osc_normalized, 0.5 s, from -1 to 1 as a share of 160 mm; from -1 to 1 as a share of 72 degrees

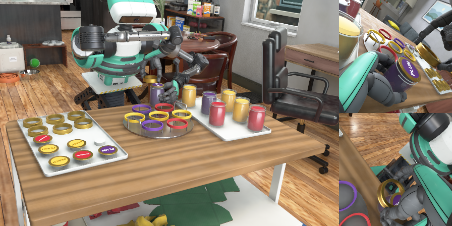R 427 -69 145, 0 -1 -100, -97 -24 0, 65, tips 15 6 124, 23 87 126, 6 86 125, -10 42 56, -22 41 51. L 410 -17 53, -16 -96 -24, -99 17 -1, 59, tips 15 -11 124, 21 -84 126, 4 -86 125, -12 -85 122, -28 -81 109. Base. Camera 1612 -966 580, -70 60 -37, 63 77 6

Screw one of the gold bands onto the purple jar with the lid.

[-0.082, 0.255, -0.030, -0.002, -0.002, 0.259, -0.06, 0.000, 0.000, 0.000, 0.000, 0.000, 0.000, 0.000, 0.000, 0.000, 0.000, 0.000, 0.000, 0.000, 0.000, 0.000, 0.000, 0.000, 0.000, 0.000, 0.000, 0.000, 0.08, 0.000, 0.000, 0.000, 0.000, 0.000, 0.000, 0.000, 0.000, 0.000, 0.000, 0.000, 0.000, 0.000, 0.000, 0.000, 0.000, 0.000, 0.000]
